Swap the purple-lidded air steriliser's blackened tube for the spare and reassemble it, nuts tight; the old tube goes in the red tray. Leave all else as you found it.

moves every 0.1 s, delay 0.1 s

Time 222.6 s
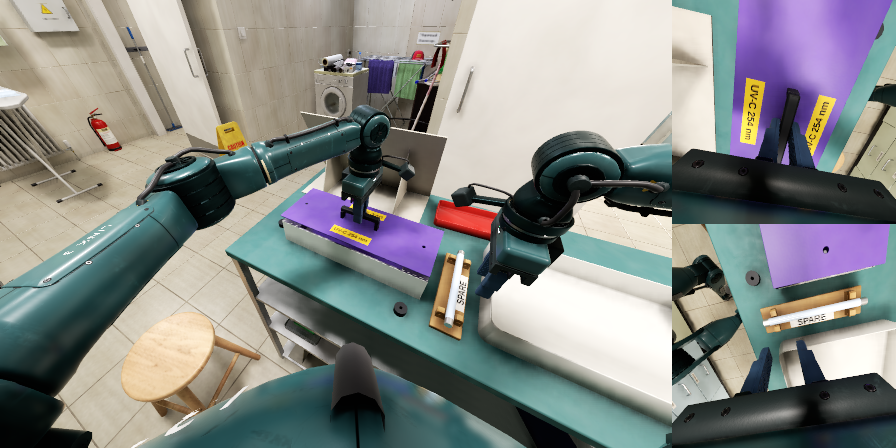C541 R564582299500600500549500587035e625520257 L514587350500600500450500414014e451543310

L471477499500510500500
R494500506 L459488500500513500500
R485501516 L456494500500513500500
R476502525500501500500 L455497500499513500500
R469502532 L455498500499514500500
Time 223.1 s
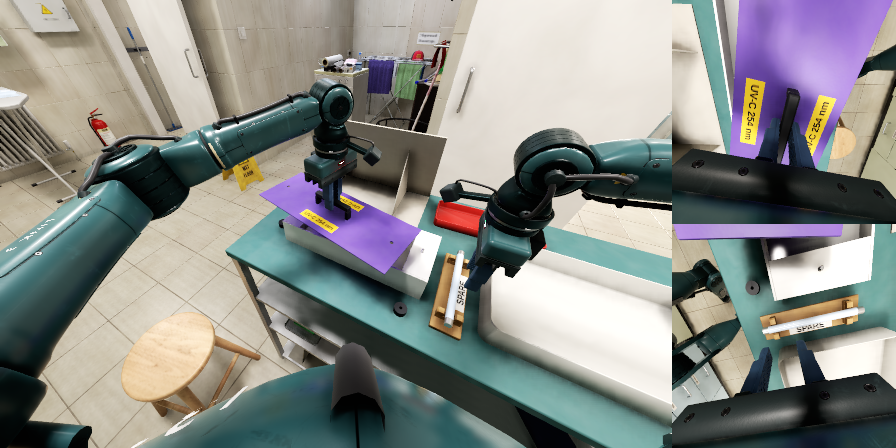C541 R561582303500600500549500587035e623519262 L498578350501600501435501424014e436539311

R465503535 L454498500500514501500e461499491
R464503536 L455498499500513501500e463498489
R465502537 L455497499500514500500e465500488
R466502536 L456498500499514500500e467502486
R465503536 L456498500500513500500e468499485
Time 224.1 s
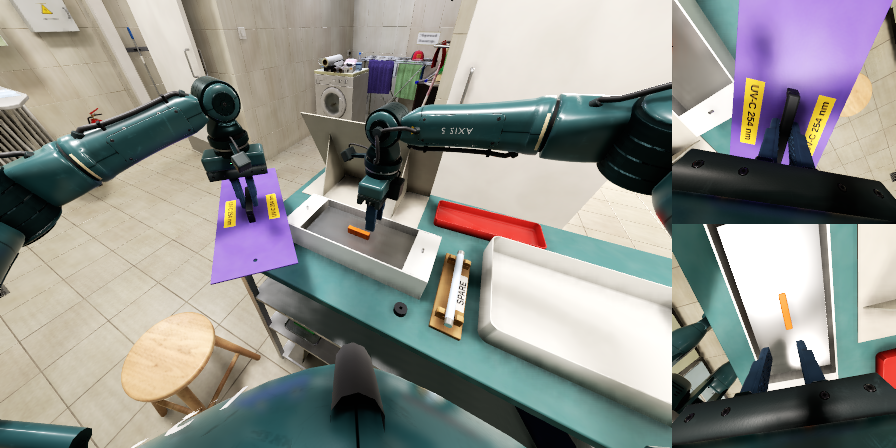C541 R522585344500600500551500586035e581519296 L449577350501600500404501471014e399540297

R485500517
hold
hold
R501500500
R500500500500501500500
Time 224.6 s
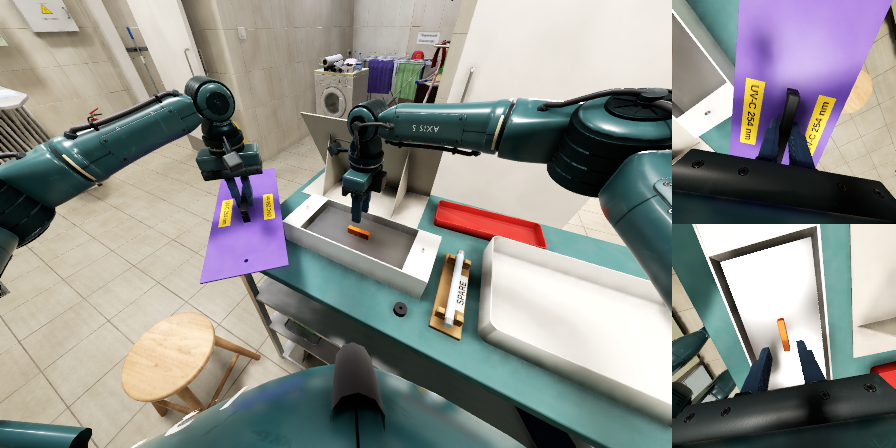C541 R516585350500600500551500586035e571522300 L448577350500600500404500474014e398540296

hold
hold
hold
R500510501
R499520501
R499525500
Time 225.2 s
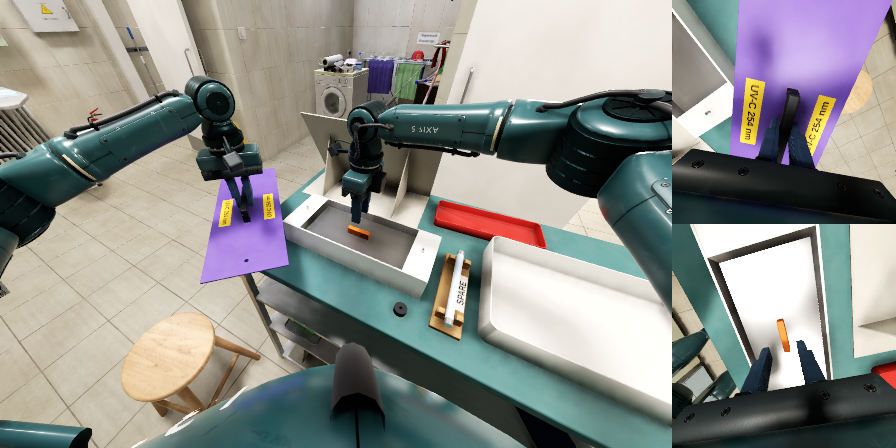C541 R516587351500600500551500586035e571523300 L448577350500600500404501474014e398540297

R500524500
R501522500
R500518500
R500510499
hold
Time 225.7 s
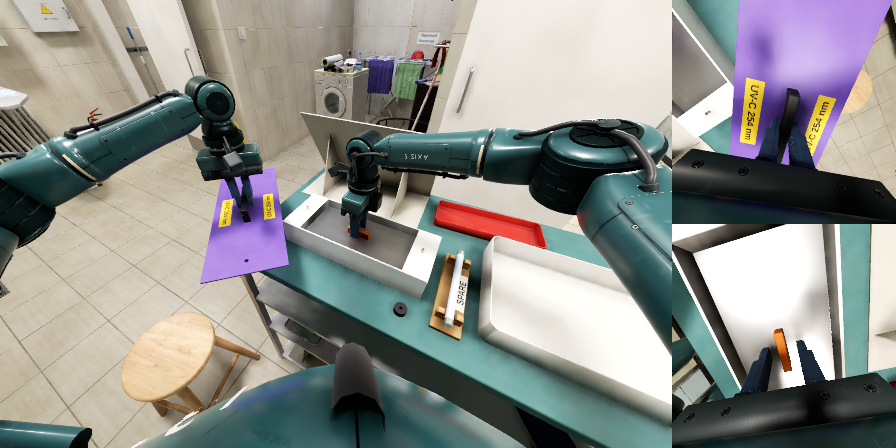C541 R516599351500600500551500586035e570529301 L448577350500600500404500474014e398540296

hold
hold
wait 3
R500500500500500500465
hold
hold
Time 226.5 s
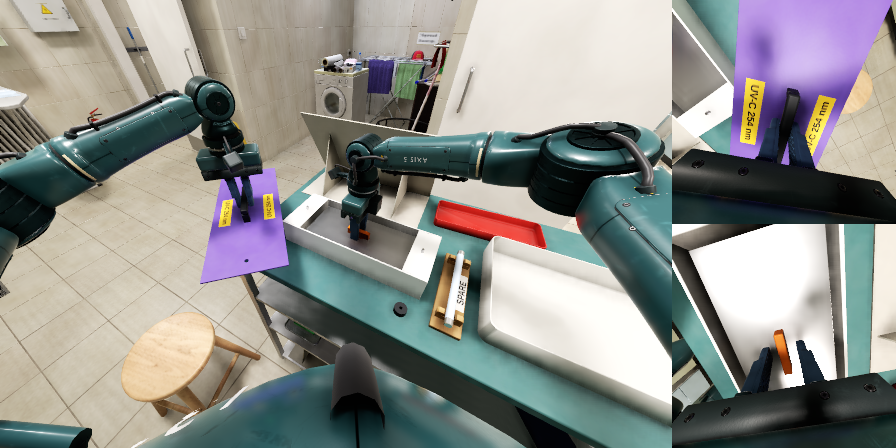C541 R516600351500600500552500586030e570530301 L448577350500600500404500474014e398540296

hold
hold
hold
R500495500
R500487500
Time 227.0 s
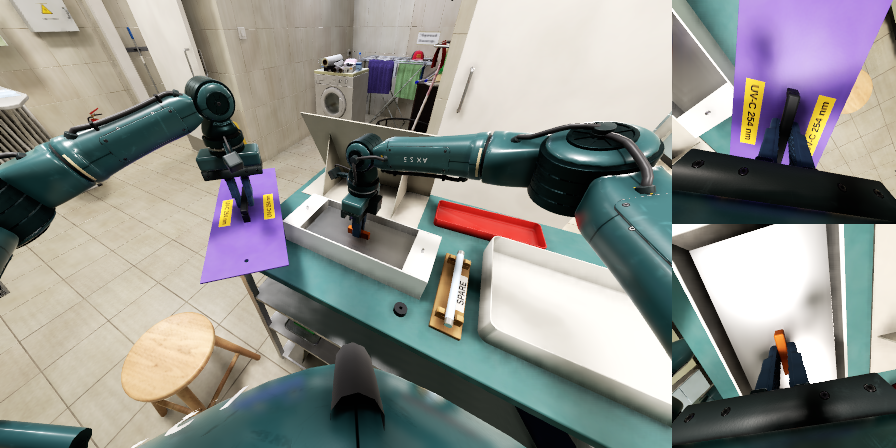C541 R516600351500600500551500586011e570530301 L448577350500600500404500474014e398540296

R501475500
R503463499
R514462494
R530469488e530477488
R542481483
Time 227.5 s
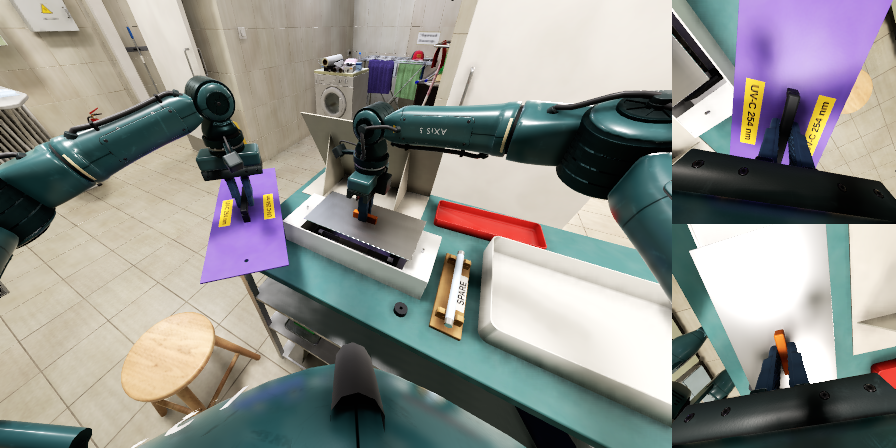C541 R519586349500600500551500586011e574522299 L448577350501600500404501474014e398540296

R547492480
R551498479499499499500
R551500479
R551500479
R550499479
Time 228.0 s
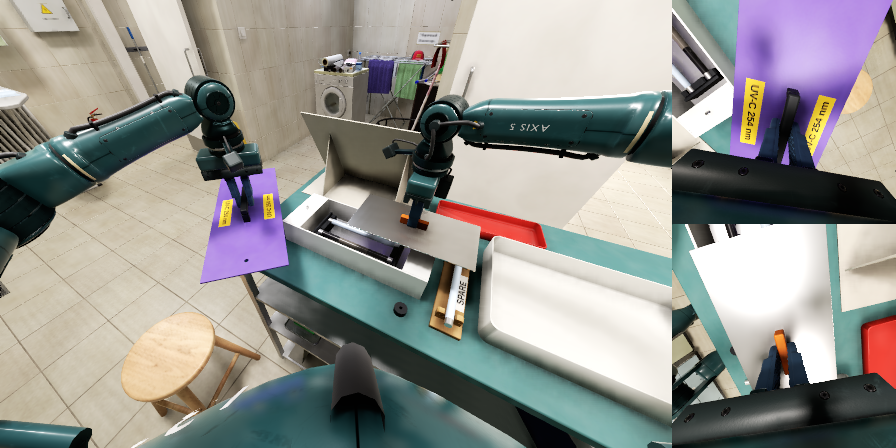C541 R547581337500600500551500586011e598517288 L448577350501600500404501474014e398540296

R550499478
R550499479500499500500e534504466
R551499479e532504463
R550499479
R550499479
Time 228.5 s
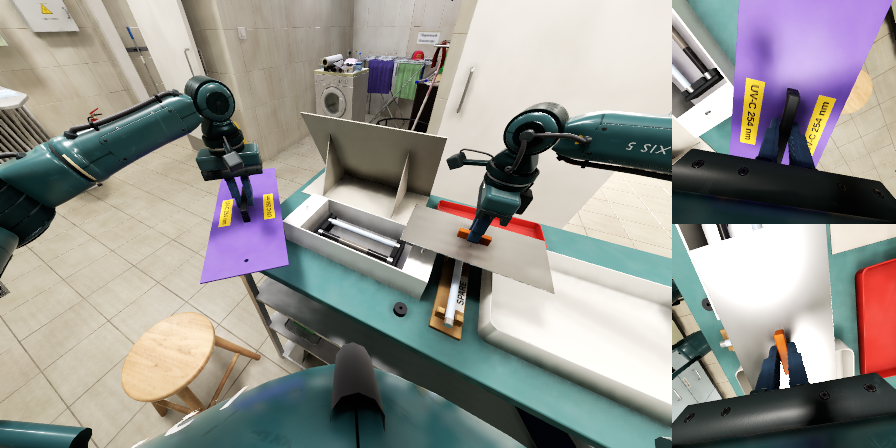C541 R572581327500600500550500587011e619520268 L448577350501600500404501474014e398540296

R549499479
R550499480500499499500
R550499480
R551499479
R549499479
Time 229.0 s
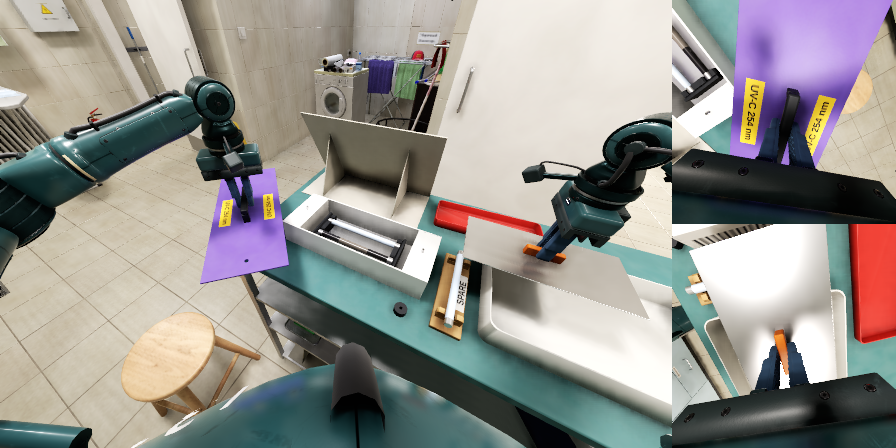C541 R603581313500600500549500587011e631528246 L448577350501600500404501474014e398540296

R547504480
R545513482499499500500
R536527485
R521541491
R508547497
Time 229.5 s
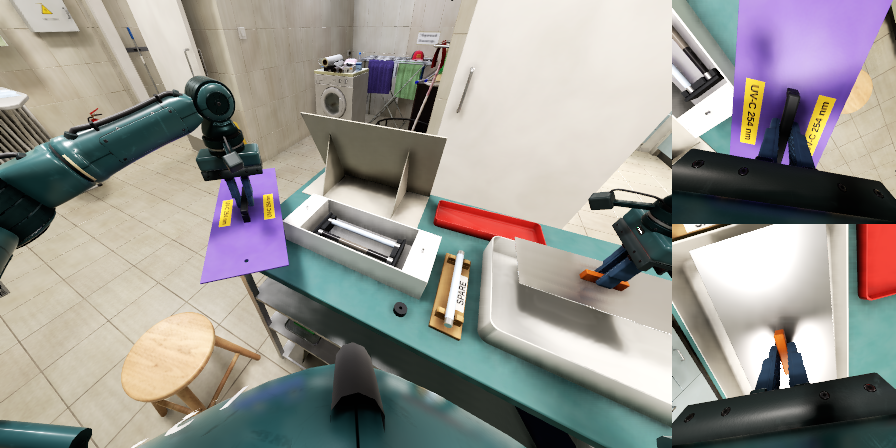C541 R626591304500600500548501588011e635536230 L448577350500600500404500474014e398540297

R501545499
R500537500
R500525500
R500513500
R499505499
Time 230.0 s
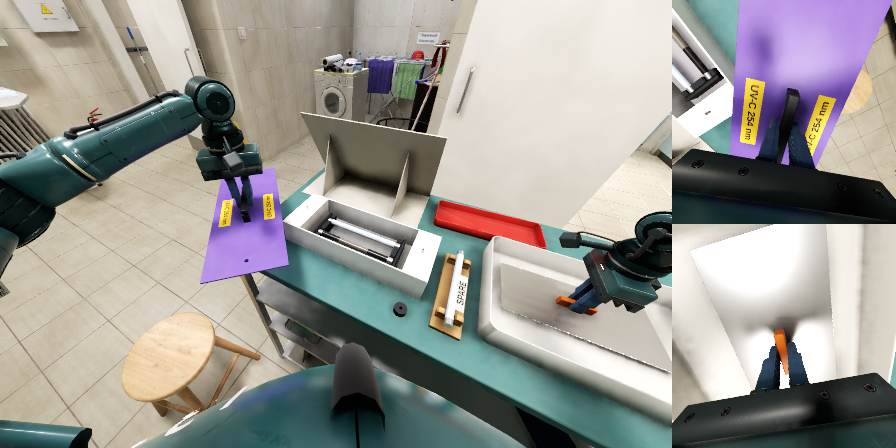C541 R627610303500600500548500588011e635538231 L448577350500600500404500474014e398540296

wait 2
R500499500
R500500500
R500501500
R500502500
R500502500
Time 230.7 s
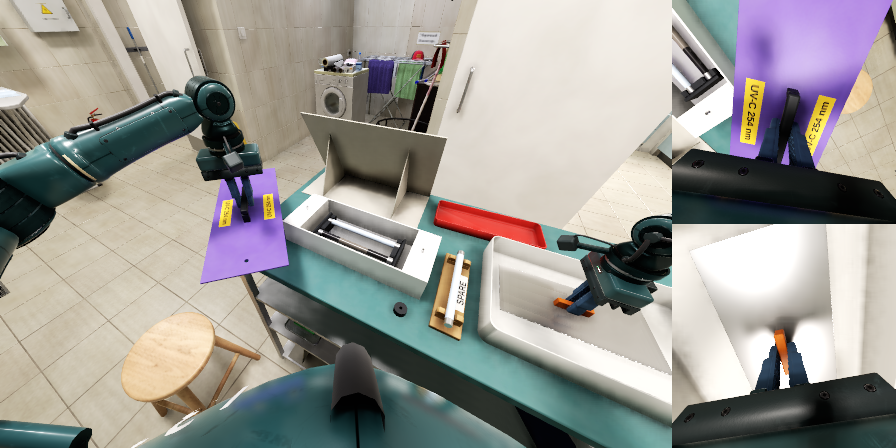C541 R627612303500600500548500588011e635538231 L448577350500600500404500474014e398540296

R500499500500500500500
R500499499
hold
hold
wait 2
R500500500500500500524
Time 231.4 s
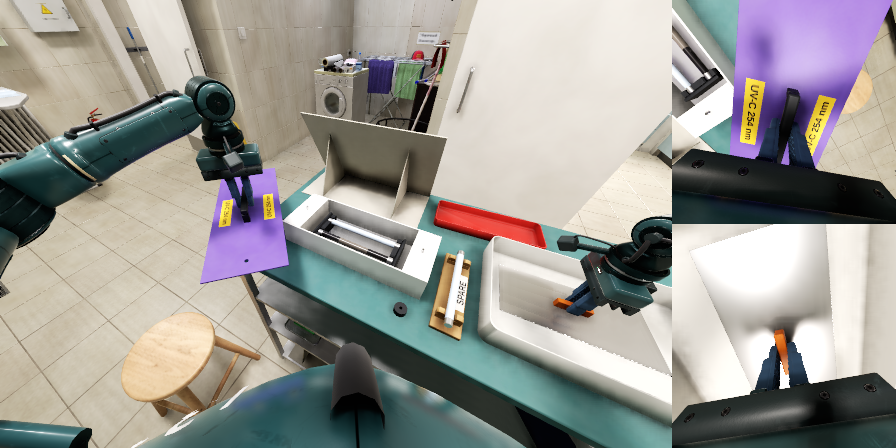C541 R627612303500600500548500588011e635538231 L448577350500600500404500474014e398540296

hold
hold
hold
hold
R500490499
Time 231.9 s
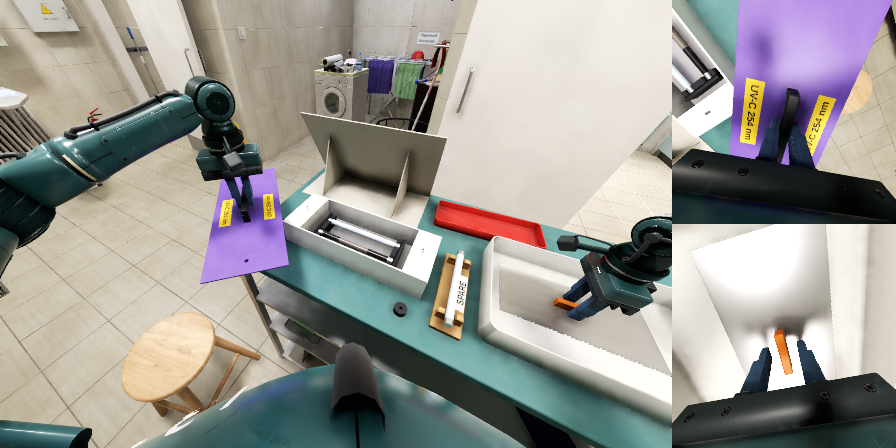C541 R627612303500600500548500588035e635538231 L448577350500600500404500474014e398540296

R500475500
R498462501
R495454502500500499500
R483458506
R467469511500501500500
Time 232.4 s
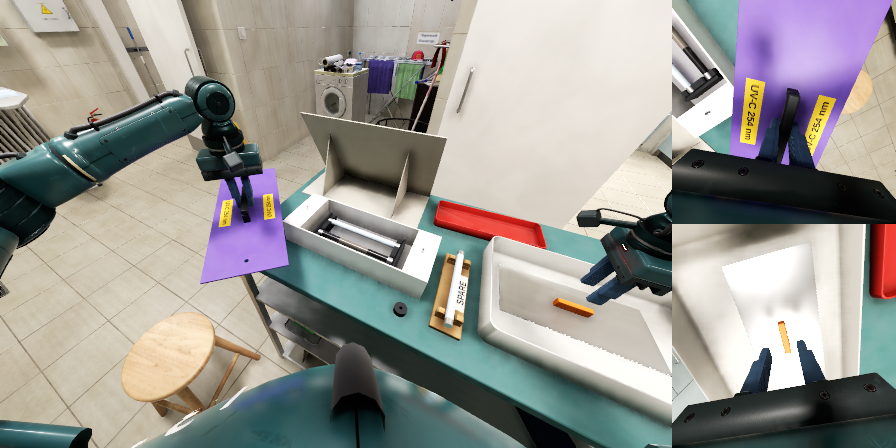C541 R626597304500600500548500588035e635537229 L448577350500600500404500474014e398540297

R457484514
R452494516
R450499517e492486534
R450501516
R450500516500501500500
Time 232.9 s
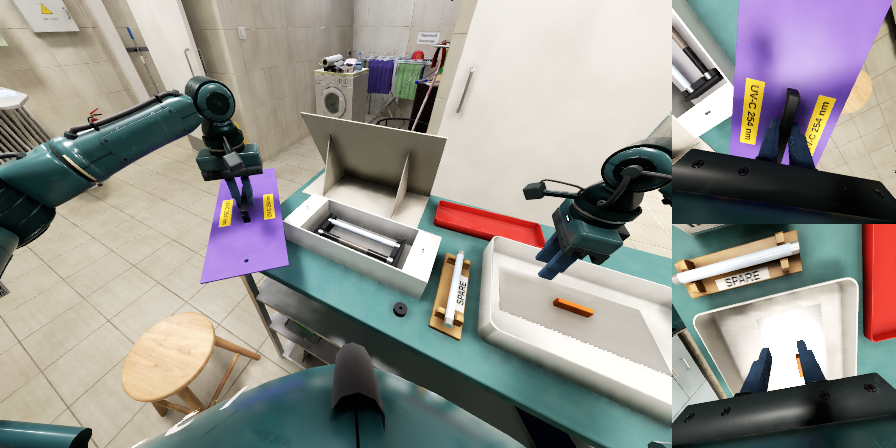C541 R600588313501600500549499587035e633532243 L448577350500600500404500474014e398540296

R450501516
R450500517
R450500516e478490538
R450500516500501501500e474490538
R451500516e472492536
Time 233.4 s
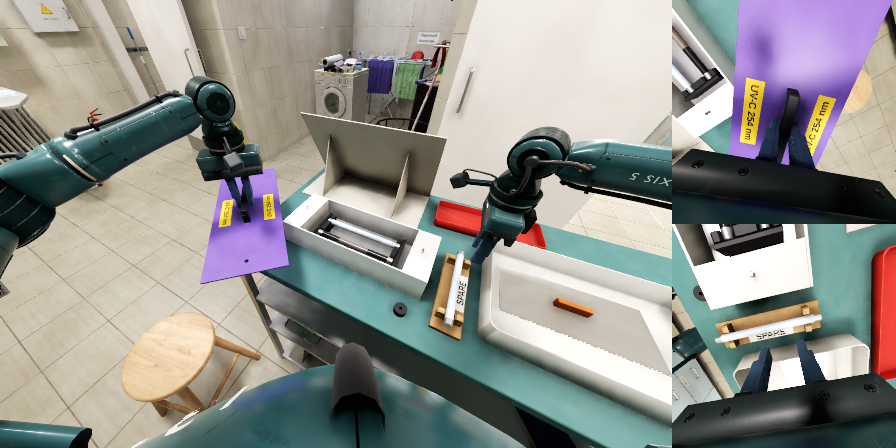C541 R572588322501600500550500587035e623526265 L448577350500600500404500474014e398540296

R451500517
R451500517
R450501516
R451500516
R450500516
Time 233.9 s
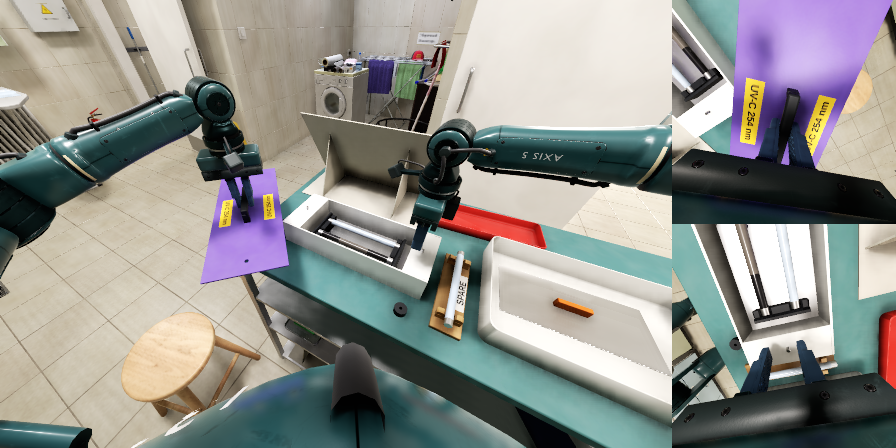C541 R544588332501600499550500586035e605524285 L448577350500600500404500474014e398540296

R451500516501501500500e457497523
R458500514
R467500511
R479500507
R492500503
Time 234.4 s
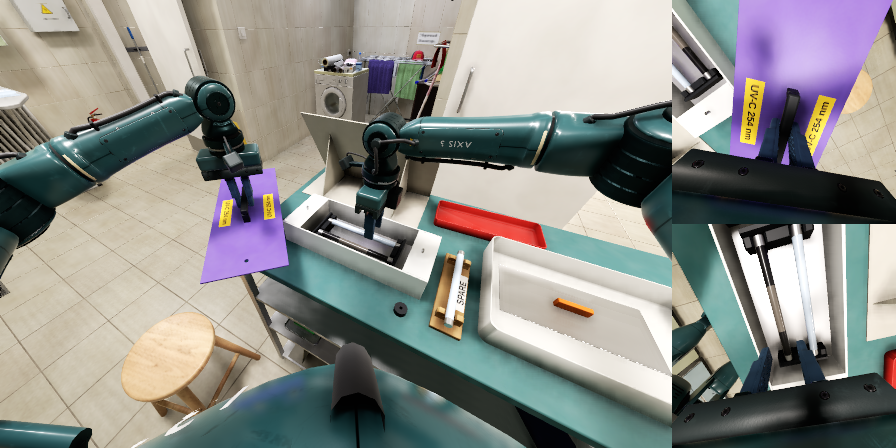C541 R521588340501600500551500586035e583524297 L448577350500600500404500474014e398540296

hold
hold
hold
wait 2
R500512500
R499526500500500501500
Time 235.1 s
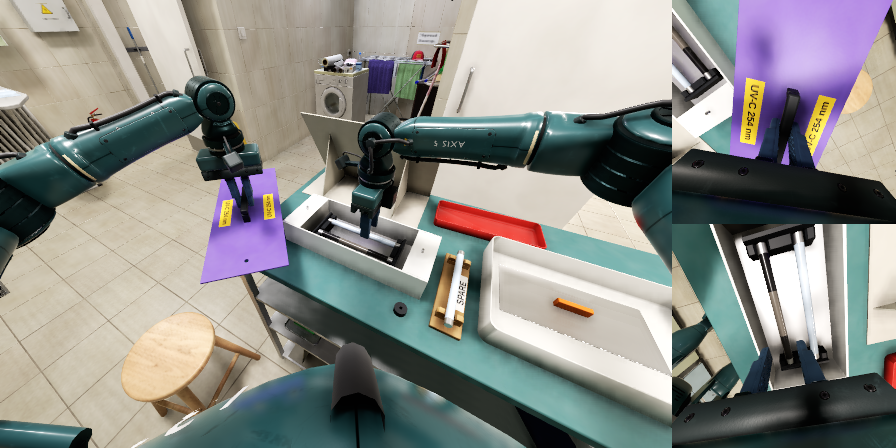C541 R520588340501600500551500586035e581524298 L448577350500600500404501474014e398540296

R499532500
R500531500
R500527499
R500523499
R500513500
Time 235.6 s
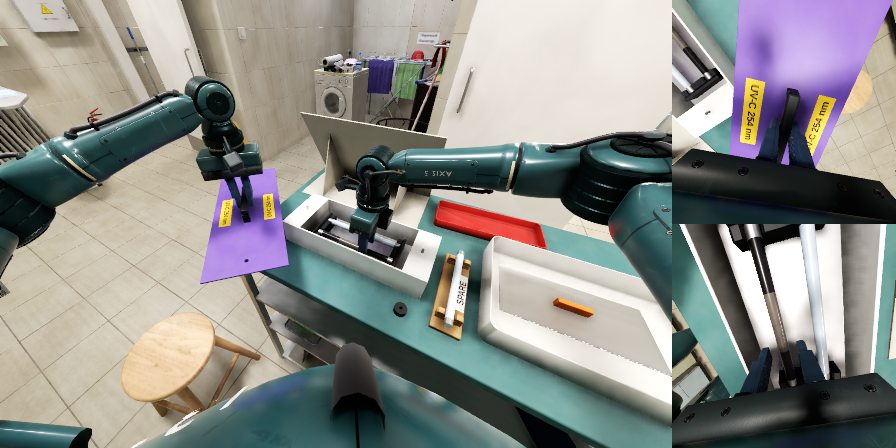C541 R520604340500600500551500586035e580532299 L448577350500600500404500474014e398540296

hold
hold
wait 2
R500500499499500500477
hold
R500500500
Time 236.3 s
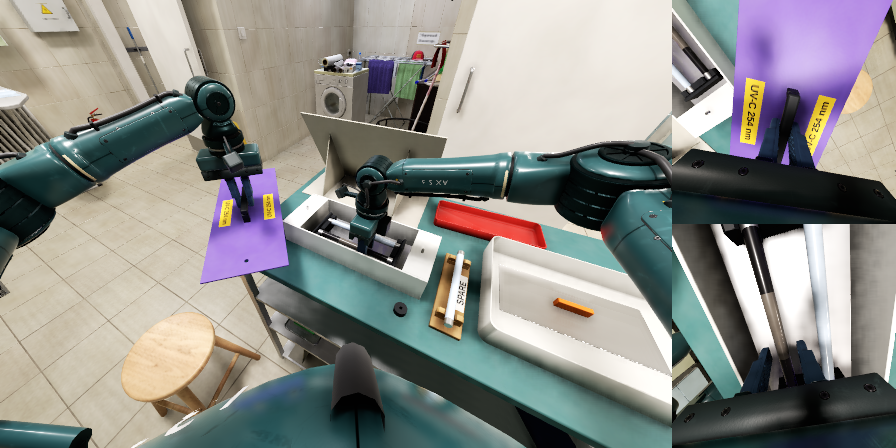C541 R520607340500600500551500586034e580534299 L448577350500600500404500474014e398540296

hold
hold
R500500499501500500495
R500495500
R500486500
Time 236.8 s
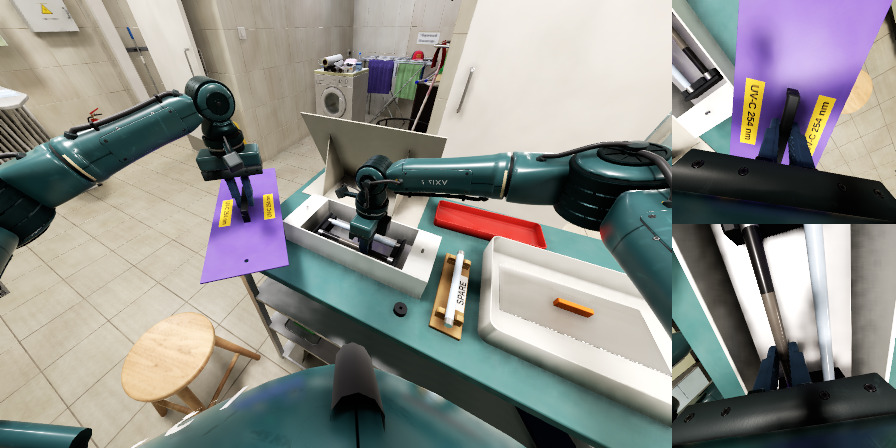C541 R520607340500600499551501586015e580534299 L448577350500600500404500474014e398540296

R501473500
R502461500
R511458500
R527465499500499499500
R542476498501499499500
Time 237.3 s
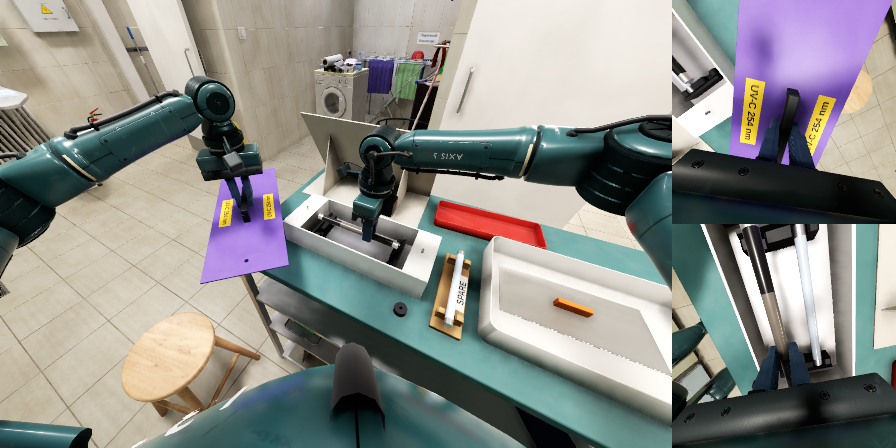C541 R522591340500600500551500586015e583526297 L448577350501600500404501474014e398540297

R551490497e538492480
R554498498501499499500
R554500498
R555501500501499499500
R555500503502499499500
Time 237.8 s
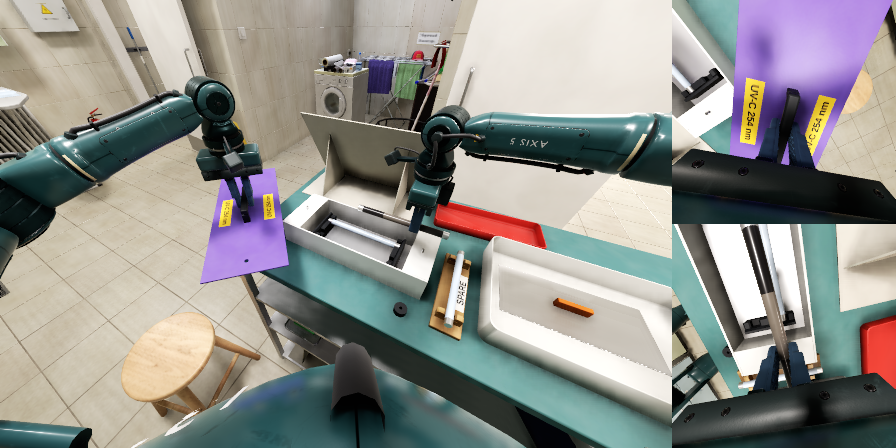C541 R549585339501600502550497587015e603523286 L448577350501600500404501474014e398540296

R554500506502499499500
R553500510502499499500
R553500514502499498500e513501486
R552500517
R551500521501499499500
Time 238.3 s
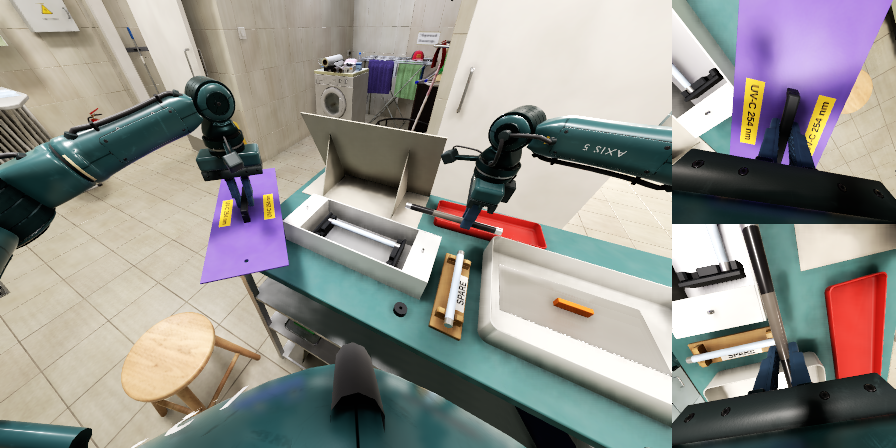C541 R580585343503600506548494588015e615525275 L448577350500600500404500474014e398540296

R549501524502499499500
R549500526
R547500527502499498500
R544507526503499498500
R540518524
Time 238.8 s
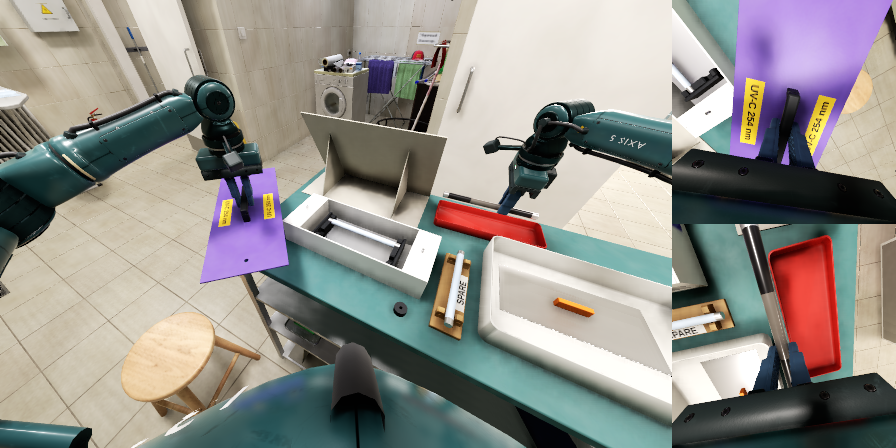C541 R608585356504600508546491588015e614528277 L448577350500600500404500474014e398540296

R529526517502499499500
R512530508502498499500
R502523503502499499500
R499510501
hold
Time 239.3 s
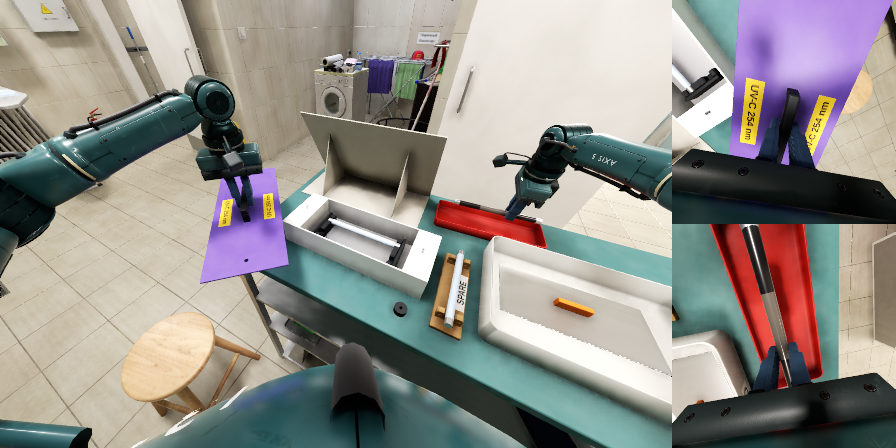C541 R621597363505599511544488589015e610536282 L448577350500600500404500474014e398540296

hold
hold
hold
R499512505
R498524510
R498528508501499499500
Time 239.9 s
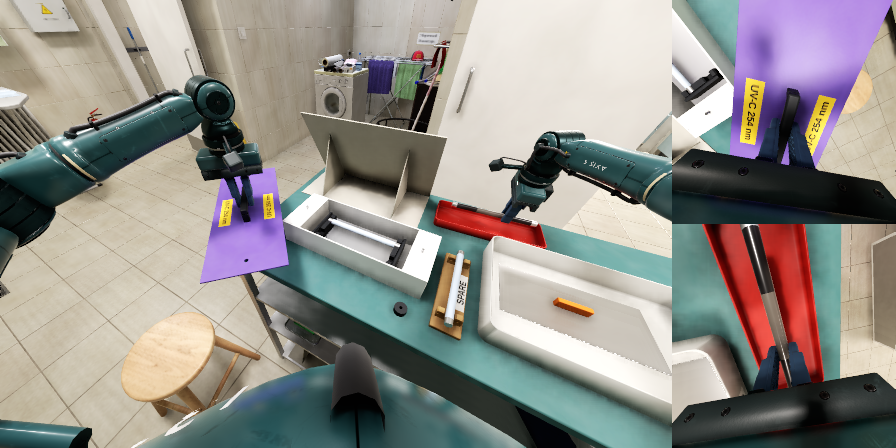C541 R620602365505599512544487589015e609537284 L448577350500600500404501474014e398540297

R499525503501499499500
R500519499
R500512500
R500505500
hold
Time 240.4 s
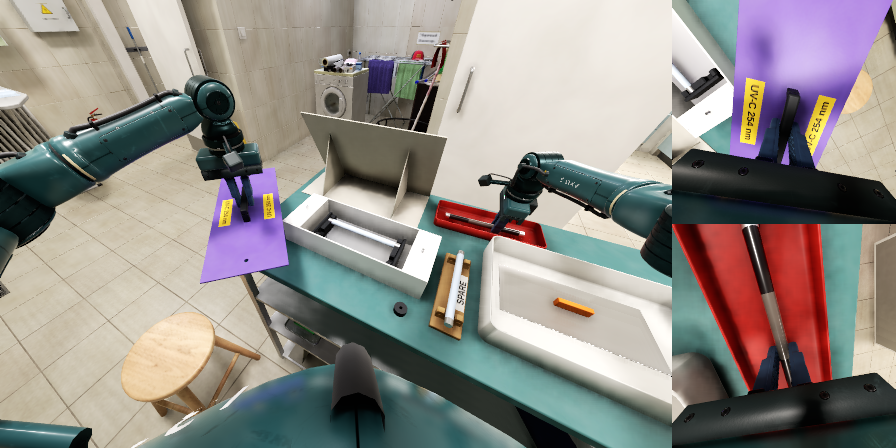C541 R620612366506599512543486589015e605544286 L448577350500600500404500474014e398540296

hold
hold
R500501500
R500502500
R500504500
R500500500
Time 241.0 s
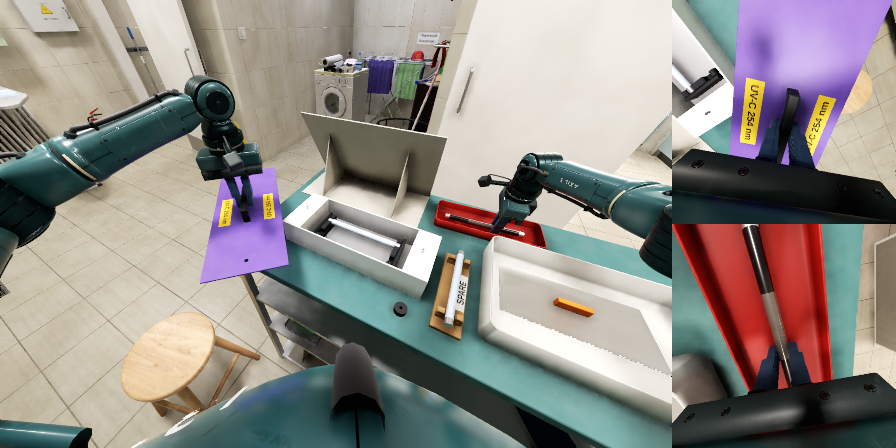C541 R620612366506599513543486589015e605544286 L448577350501600500404501474014e398540297

hold
hold
hold
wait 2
R500500500500500500520
hold
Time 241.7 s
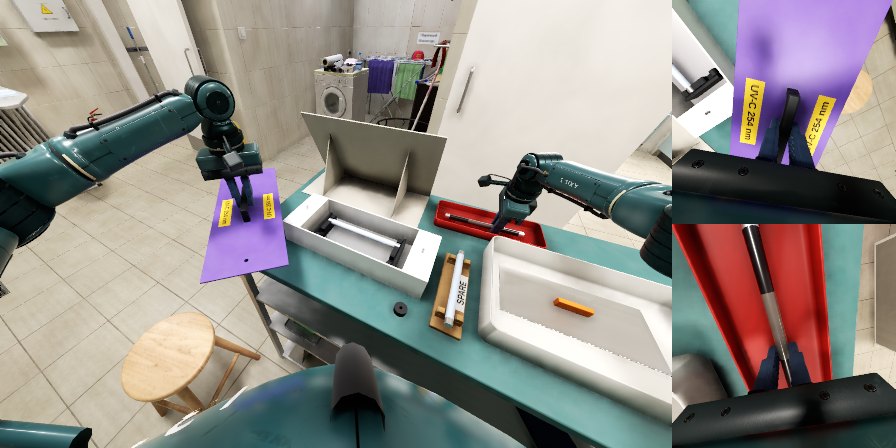C541 R620612366506599512543486589016e605544286 L448577350500600500404501474014e398540297

hold
hold
R501495499
R501481500
R500464500500497500500
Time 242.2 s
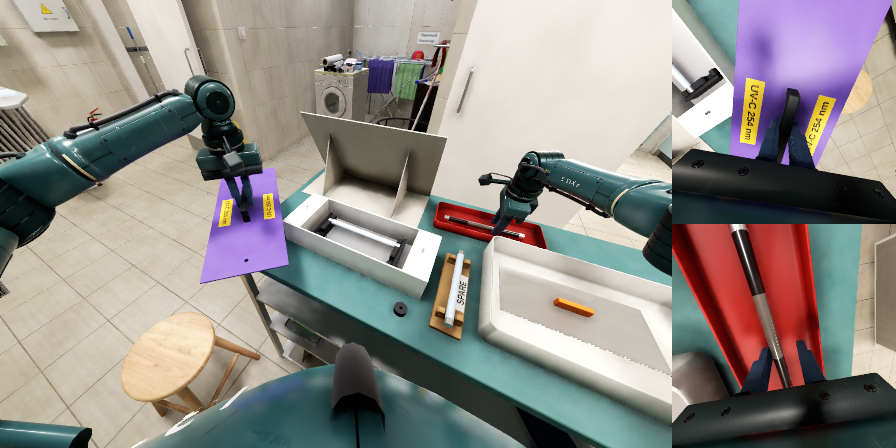C541 R620611366506599512543486589035e605543286 L448577350500600500404500474014e398540296

R497453498499488501500
R491453491498480501500
R480462480498477501500
R470476470498476500500
R464489464497475500500
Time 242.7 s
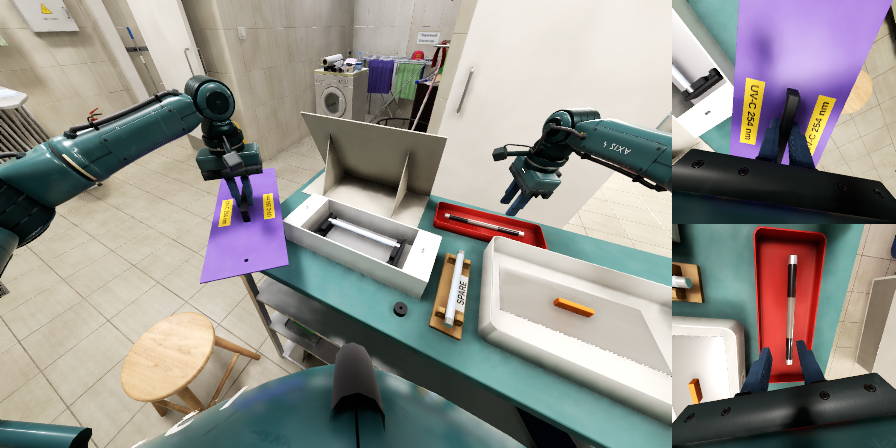C541 R613588360502599512514488598035e612532280 L448577350501600500404501474014e398540296

R462497461497475501500
R461500460497475501500
R462500460497475500500
R461501459497474500500e509497486
R461501460497475500500e507496488
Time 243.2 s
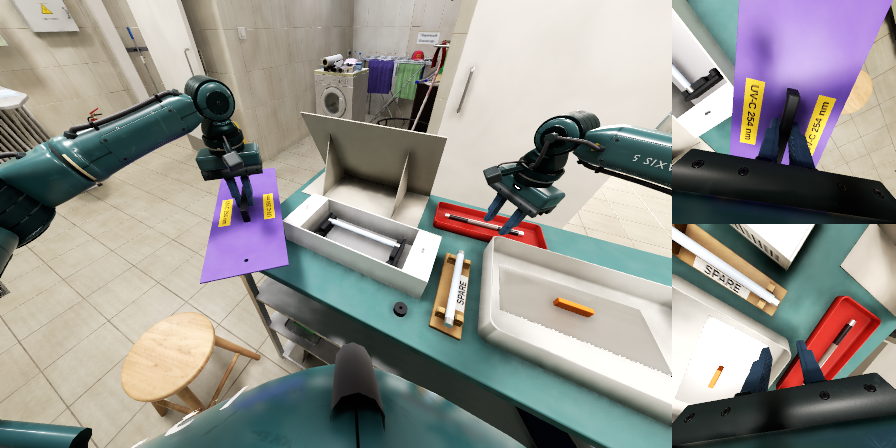C541 R592586339499600507467493594035e622530267 L448577350501600500404501474014e398540297

R461501460497475500500
R462501461497475499500
R461501460497474499500
R466504465498475499500
R475510474498475499500
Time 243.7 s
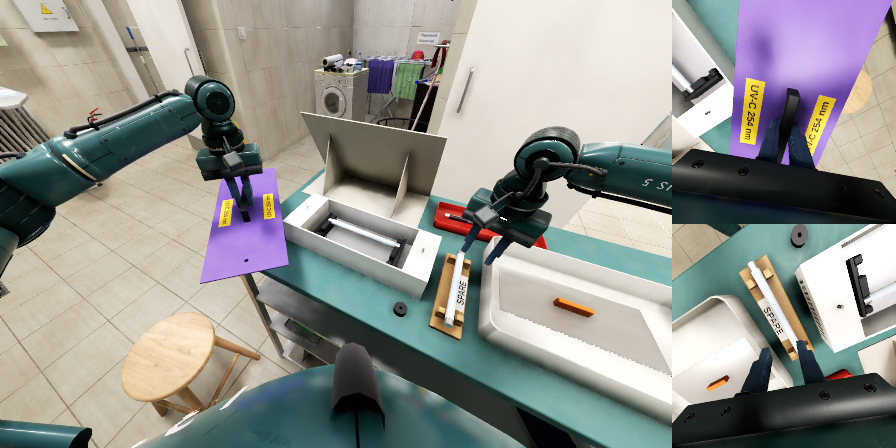C541 R573587319499600503429497571035e624529263 L448577350500600500404500474014e398540296

R484512484498478499500
R493507493498489500500
hold
hold
hold
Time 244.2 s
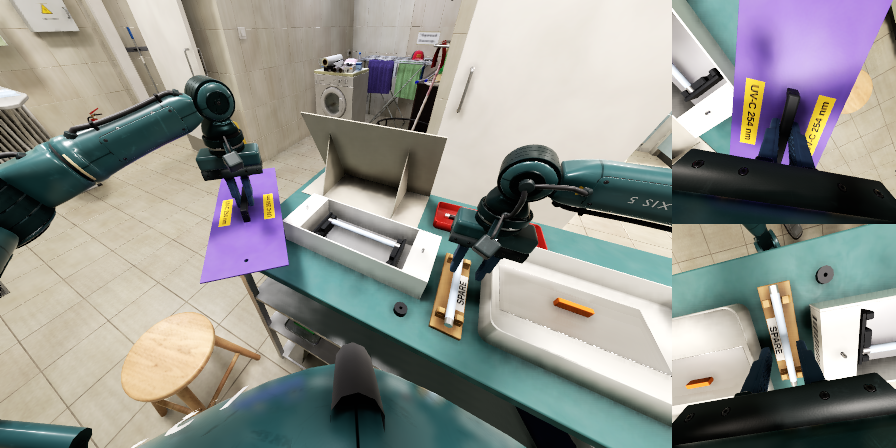C541 R565591312500600500412500547035e623530265 L448577350500600500404500474014e398540297

hold
R498512495
R496523490501501500500e501505499
R497528492501502500500
R499529497
R500528499
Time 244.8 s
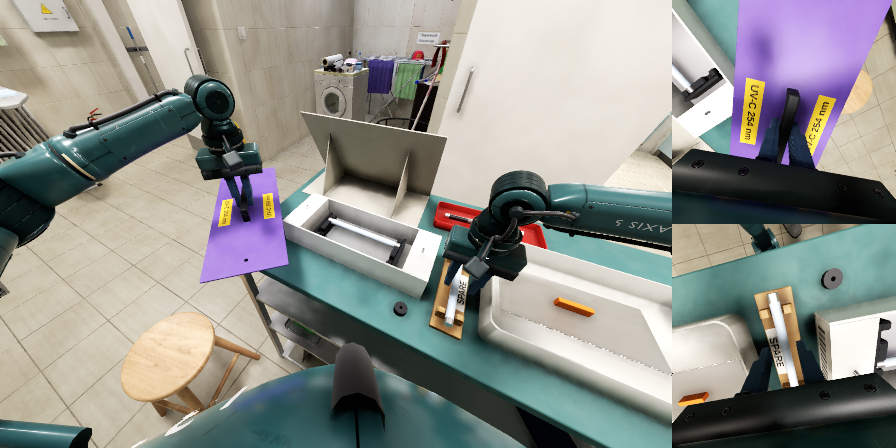C541 R564600309500600501413500549035e624532265 L448577350501600500404501474014e398540297

R500523500
R500512500
hold
R500500500
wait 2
R500500500500500500477
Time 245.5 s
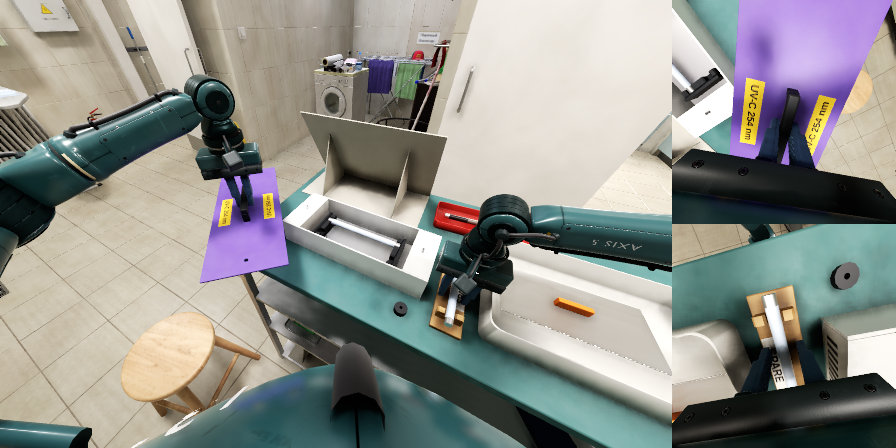C541 R564608309500600501413500549035e623536266 L448577350500600500404501474014e398540297

hold
hold
hold
hold
hold
R500498499500500500495
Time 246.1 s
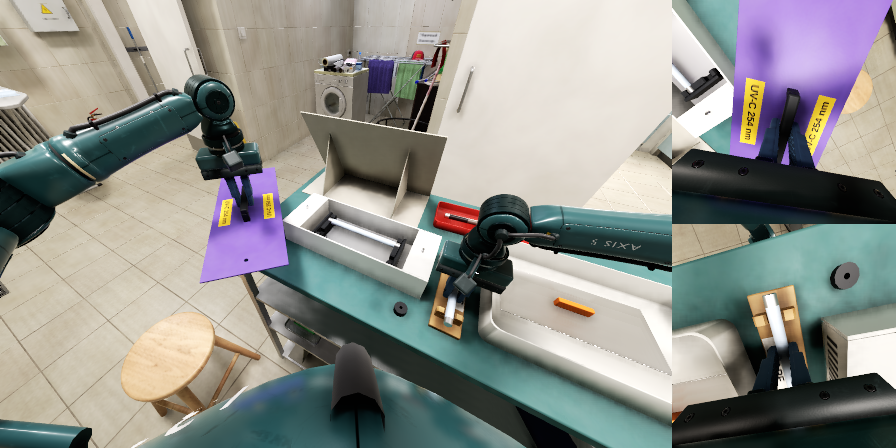C541 R564608309500600500413500549015e623536266 L448577350500600500404500474014e398540297

R500490500
R500479500500502500500
R500467501500510500500
R497457503500519500500e498482500
R485459510500525500500e489480513
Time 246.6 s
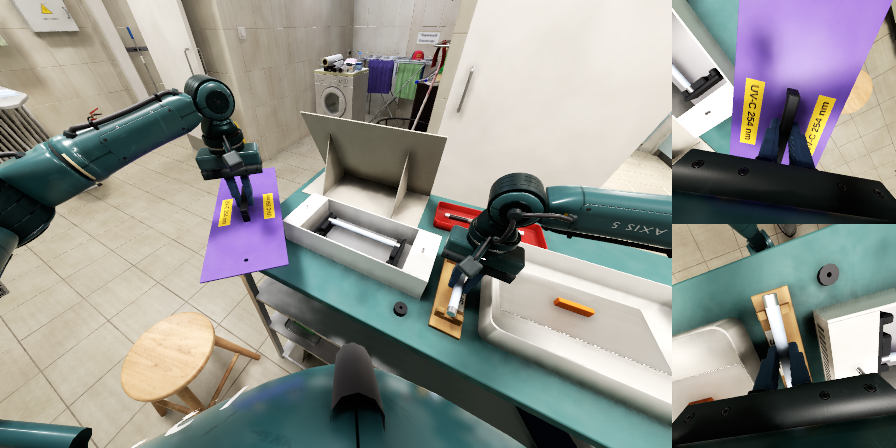C541 R564597309500600501419500558015e624533265 L448577350500600500404500474014e398540297

R473467518500528500500e479482526
R464482525500529500500e471487534
R458493529500530500500e464491538
R456499529500529500500e460495537
R456501529500529500500e458496533
